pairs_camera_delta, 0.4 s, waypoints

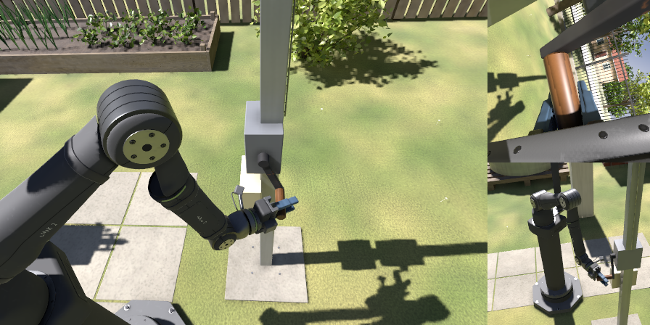R 137 120 803, 88 -26 39, 14 -64 -75, 28. Camera 1462, -4 -66 -75

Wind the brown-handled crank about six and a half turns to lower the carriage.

position x=-107 y=+0 z=+8 rotation rx=-0.1 ry=+0.4 rz=-0.5 grip=-28
